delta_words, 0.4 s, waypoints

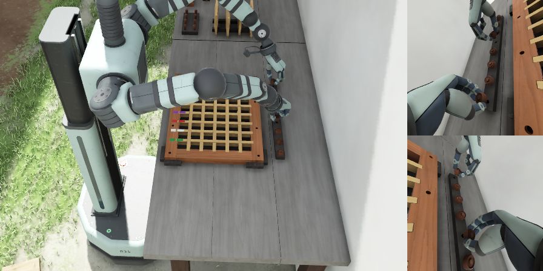R 280 1111 1049, 0 100 1, 79 0 62, 16, tips 12 25 104, 21 53 106, 6 53 105, -8 34 51. L 289 1111 1256, 0 100 1, -74 -1 67, 15, tips 12 -27 103, 20 -56 105, 4 -53 104, -8 -34 51. Base. Camera 1160, 1 76 65, 100 -1 0

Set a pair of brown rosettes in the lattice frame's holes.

R left 59 up 10 near 30 tipaway 0 close 14t502506498i498495498m500497499r500501497 L left 57 up 10 away 19 tipaway 0 close 13t501492497i499506498m501502499r500499497 B500500500
